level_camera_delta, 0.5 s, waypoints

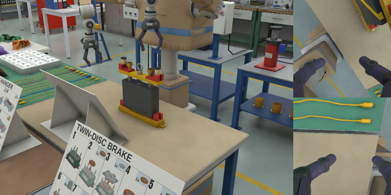R -330 564 1789, 0 100 0, 71 0 70, 64, tips 0 -19 146, 0 62 147. L 17 407 1544, 0 100 0, -96 0 -27, 59, tips 0 38 146, 0 -38 147. Base. Camera 1510, 0 40 91, 100 1 0

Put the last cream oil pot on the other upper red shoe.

done
